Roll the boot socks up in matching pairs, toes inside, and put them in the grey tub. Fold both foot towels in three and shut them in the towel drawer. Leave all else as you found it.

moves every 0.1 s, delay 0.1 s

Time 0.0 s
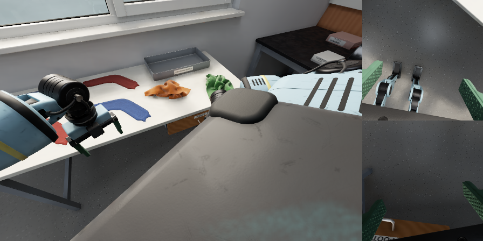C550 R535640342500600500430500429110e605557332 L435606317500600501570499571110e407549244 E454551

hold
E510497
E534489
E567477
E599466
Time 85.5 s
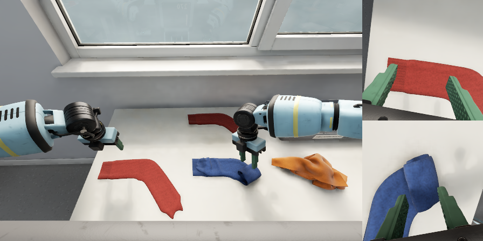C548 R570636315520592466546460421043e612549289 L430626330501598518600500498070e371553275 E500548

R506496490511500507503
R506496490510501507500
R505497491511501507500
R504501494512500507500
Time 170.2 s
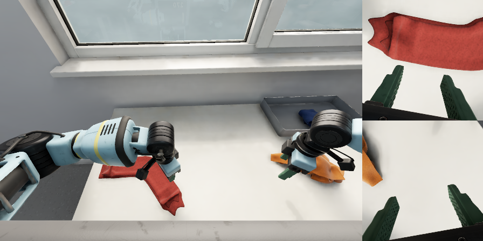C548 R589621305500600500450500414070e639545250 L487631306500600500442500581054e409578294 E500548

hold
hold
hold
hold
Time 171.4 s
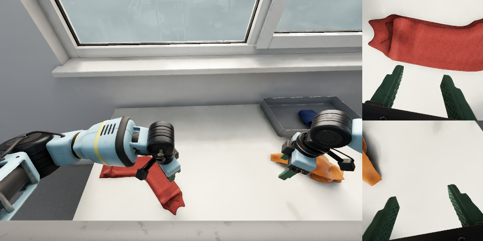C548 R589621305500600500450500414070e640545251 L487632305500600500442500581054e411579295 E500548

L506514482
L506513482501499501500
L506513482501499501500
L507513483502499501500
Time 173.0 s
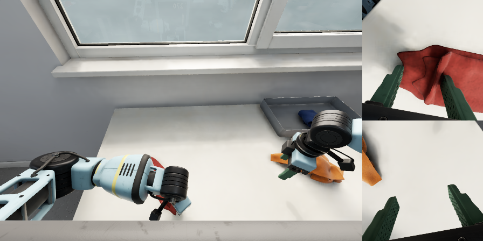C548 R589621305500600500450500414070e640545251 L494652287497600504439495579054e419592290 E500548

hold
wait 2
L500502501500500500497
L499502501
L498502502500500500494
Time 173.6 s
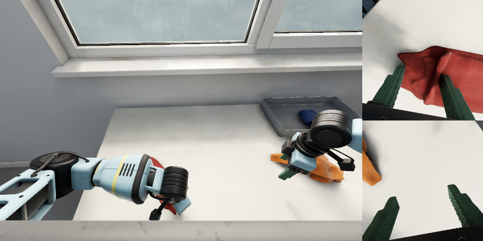C548 R589621305500600500450500414070e640545251 L494652287497600504439495579051e419592290 E500548

L497502503
L497501503500500500494
L497501503
L498502503500500500495
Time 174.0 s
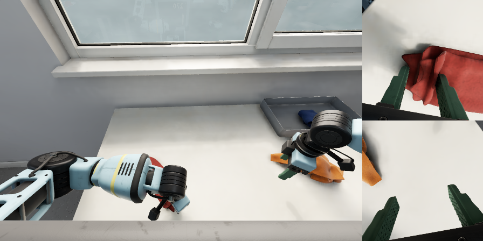C548 R589621305500600500450500414070e640545251 L493652288497600504439495579039e417592290 E500548

L498502503
L498501503500499500494
L497502503
L497502503500500500494
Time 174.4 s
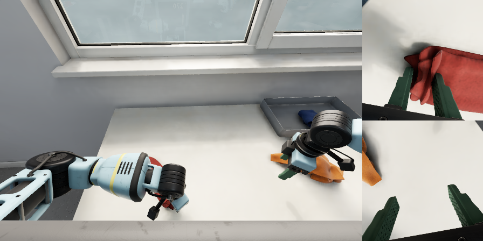C548 R589621305500600500450500414070e640545251 L492652289497600504439495579028e417591290 E500548

L497501503
L498502503499500500495
L497502503
L497502503500500500494
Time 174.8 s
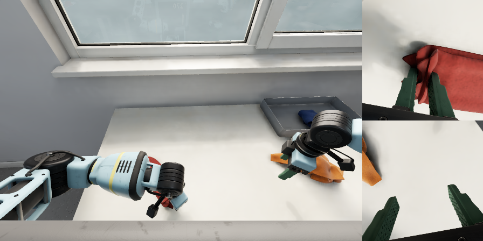C548 R589621305500600500450500414070e640545251 L491652291497600504439495579017e416591290 E500548

L497502503
L498502502
L498502502
hold
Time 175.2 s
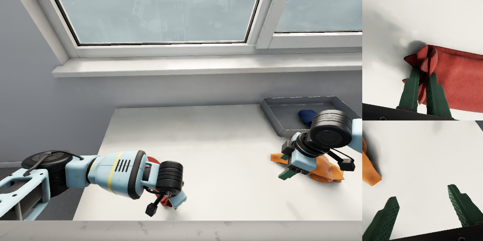C548 R589621305500600500450500414070e640545251 L490652292497600504439495579012e415591290 E500548

hold
L499502501500500501496
hold
hold
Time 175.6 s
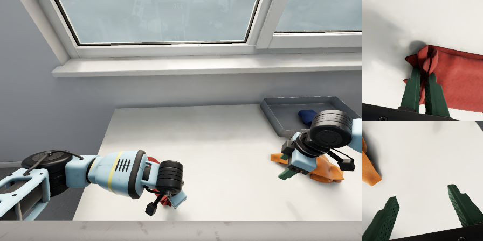C548 R589621305500600500450500414070e640545251 L490652292496600505439494579008e415590290 E500548

hold
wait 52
L499497500494500496500
L499492501489500492500
L498489502488499490500
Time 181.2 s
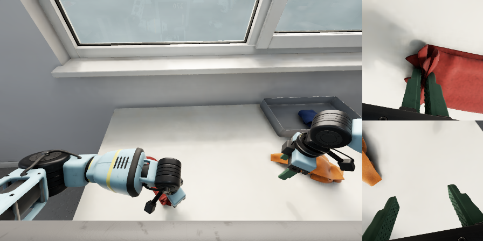C548 R589621305500600500450500414070e640545251 L490651292502600497439504579007e412590289 E500548

L499488502488499490500
L499491502489500491500
L498494503490500492500
L497495503490500492500
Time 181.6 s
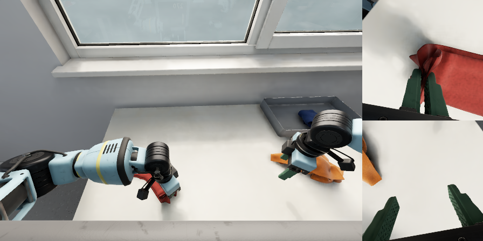C548 R589621305500600500450500414070e640545251 L489647293515597480441525577007e406588288 E500548

L497495504490500492500
L498495503490500492500
L498495503490500492500
L498495503490500492500
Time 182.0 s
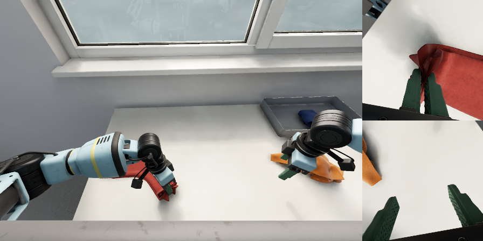C548 R589621305500600500450500414070e640545251 L488645294525591468444541572007e403588286 E500548

L497495504490500492500
L496497504490500492500
L495500505490500492500
L496501505490500492500
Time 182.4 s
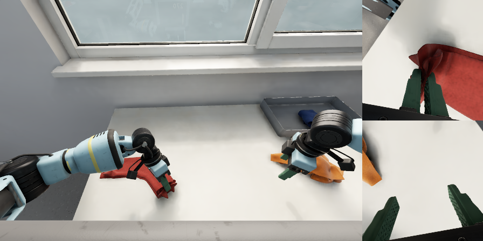C548 R589621305500600500450500414070e640545251 L487643296535582455450557565007e400589284 E500548

L496500506490500493500
L496500506490500493500
L495501506491500493500
L495503506493499494500
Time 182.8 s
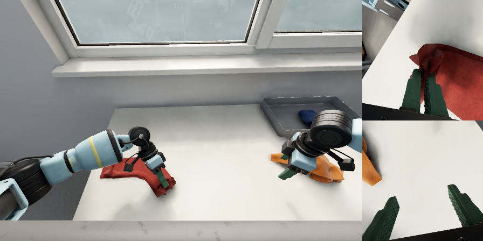C548 R589621305500600500450500414070e640545251 L485643299544570443457572555007e401591283 E500548

L494506507495500496500
L494508507496500497500
L495507506497500498500
L497504503
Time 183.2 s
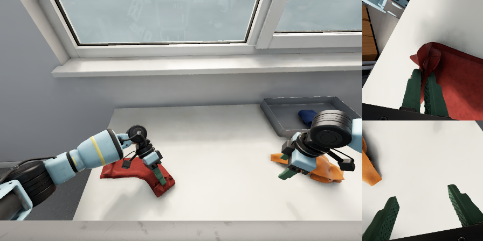C548 R589621305500600500450500414070e640545251 L482646302548562438462578549007e403593282 E500548

L499501501500500499500
hold
hold
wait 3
L499503502499500501500
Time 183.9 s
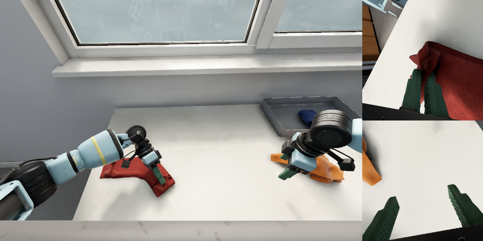C548 R589621305500600500450500414070e640545251 L482646302549562438463579549007e403593282 E500548

L499504503499500501504
hold
L501499500500500500508
L501498498
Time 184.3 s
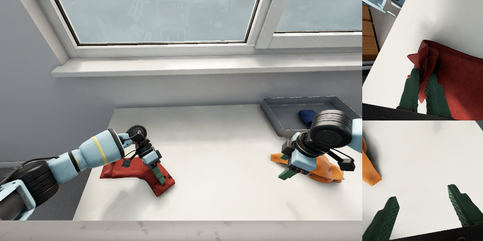C548 R589621305500600500450500414070e640545251 L482647303548561437462579548019e404593283 E500548

L502497498500500500509
L502496498
L502496498500500500508
L501496497
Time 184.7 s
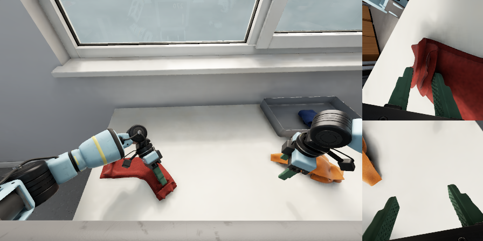C548 R589621305500600500450500414070e640545251 L483645302548562437462579548036e404593283 E500548

L501497498
L499497501
L497498505
L495499506
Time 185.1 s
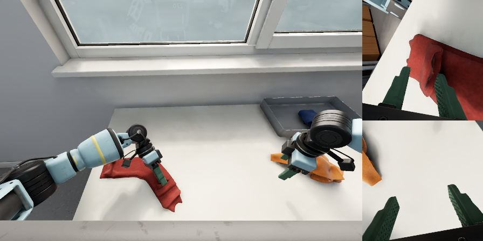C548 R589621305500600500450500414070e640545251 L482644302548562438462579548036e403593283 E500548

L496499506
L495498506
L496497506501500501507
L496493505505500504500
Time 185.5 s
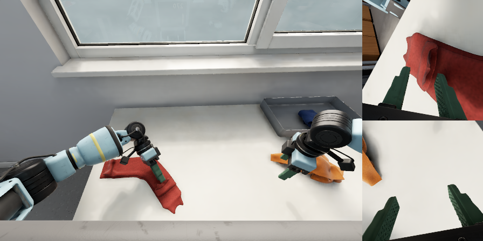C548 R589621305500600500450500414070e640545251 L480643305548562438461578549041e403592284 E500548

L497488504509500507509
L497485504510500508500
L497486504511501508500
L500491500512501509500
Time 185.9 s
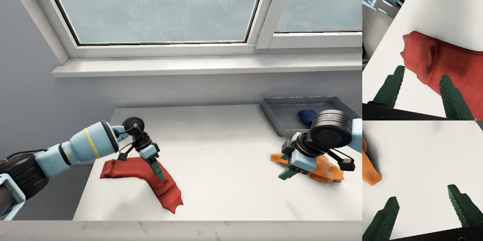C548 R589621305500600500450500414070e640545251 L479638307540575448454566560050e399586285 E500548

L503496497512500510500
L504499495512500510500
L504499495513500510500
L503498496513500510500
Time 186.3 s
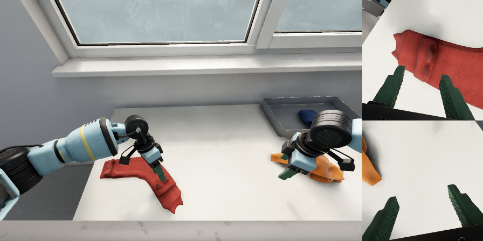C548 R589621305500600500450500414070e640545251 L480637305529587461446549569050e398583287 E500548

L503498496513500510500
L504498496512500510500e506491509
L504498496512500510500
L503497496513501510500
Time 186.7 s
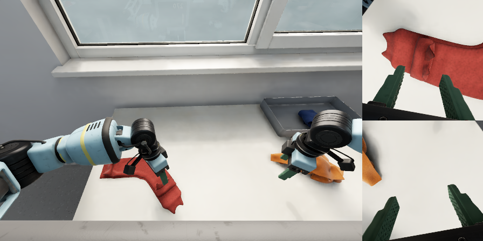C548 R589621305500600500450500414070e640545251 L482636303514597482440523577050e401579291 E500548

L503498495513501510503
L503500496513500511500
L503502496513500511500
L503503497513500511500
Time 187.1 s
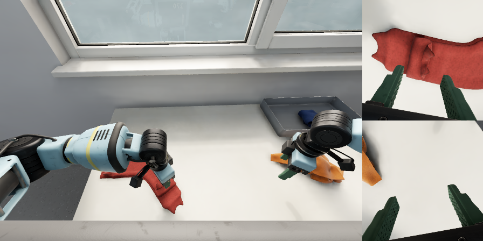C548 R589621305500600500450500414070e640545251 L483636301500600499439501579053e405578293 E500548

L503503497513500511500
L503502497513501511500
L503501497514501510503e526495510
L502501497514500510500e529488512
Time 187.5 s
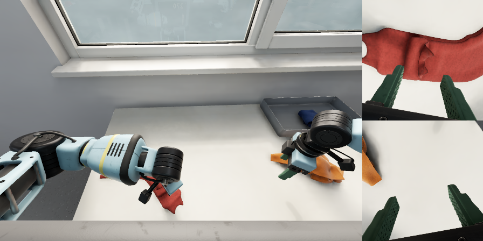C548 R589621305500600500450500414070e640545251 L484637300483596521441472576056e418578298 E500548

L502501497513500510500e530487512
L502501498508500507500
hold
hold
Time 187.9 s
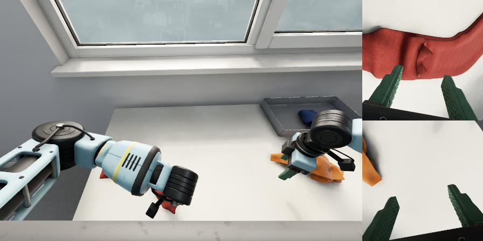C548 R589621305500600500450500414070e640545251 L485637299473590533445457572056e426575301 E500548

L499500500
hold
hold
L505505495496500497496e500495502
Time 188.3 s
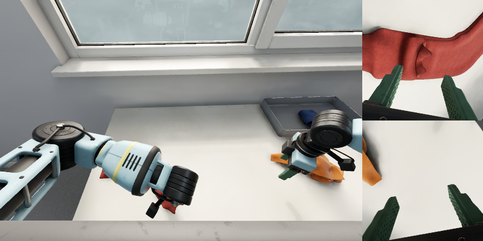C548 R589621305500600500450500414070e640545251 L485637299473591533445458572056e426575301 E500548

L508510490493500494493e499493502
L510512487492500493500e497499500
L510512487491500493496
L510512487491500492500
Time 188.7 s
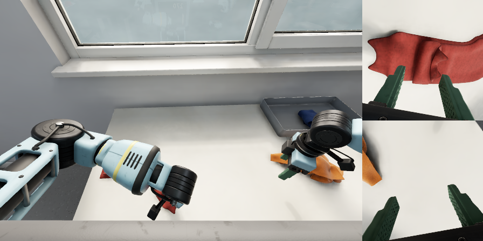C548 R589621305500600500450500414070e640545251 L489642294482596522441471576045e425575301 E500548

L510511487491500492497
L510511487491500493500
L509511488492500493500
L506510493494500494500
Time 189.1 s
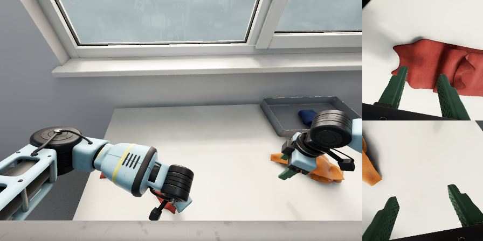C548 R589621305500600500450500414070e640545251 L493647289493599510439488578042e423579298 E500548

L502510497495500496500
L500509500496500497500
L499509500497500497500
L500508499497500497500
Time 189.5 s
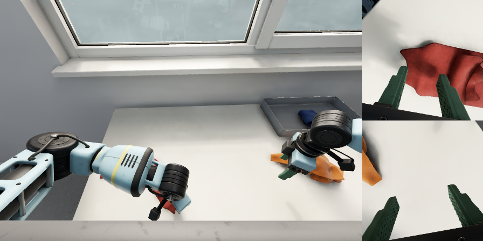C548 R589621305500600500450500414070e640545251 L494650288497600504439495579042e420581297 E500548

L500508500497500497494
L499505502498500499500
L498502502499500500492
L498501502
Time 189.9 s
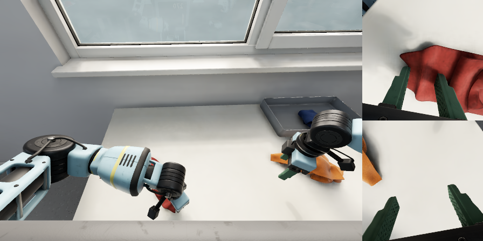C548 R589621305500600500450500414070e640545251 L493653288500600500439500579029e418582296 E500548

L498501502500500500495
L498501503
L498501503500500500494
L497501503
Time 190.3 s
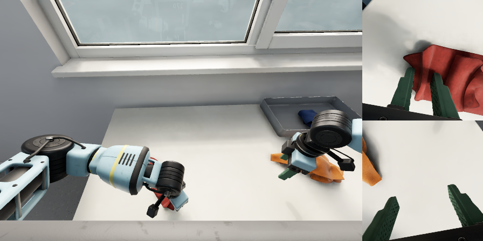C548 R589621305500600500450500414070e640545251 L493653289500600500439500579019e418582296 E500548

L497501503500500500495
L497501503
L498501503500500500496
L498502503
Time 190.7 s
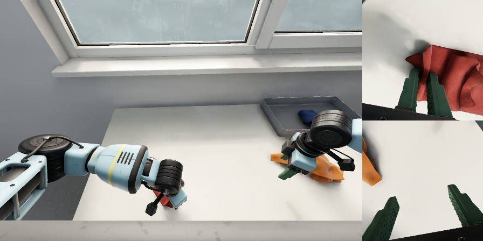C548 R589621305500600500450500414070e640545251 L492652290500600500439500579009e416581296 E500548

L498502503500500500497
hold
L499501501500500500505
L499501501500500500503
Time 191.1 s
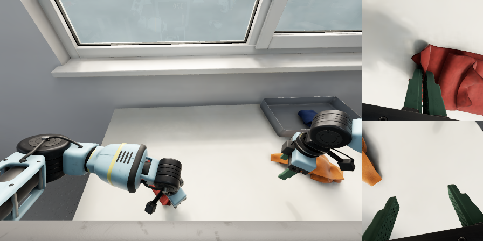C548 R589621305500600500450500414070e640545251 L491652291501600500439500579006e416581296 E500548

hold
hold
hold
L500502500500500501495
hold
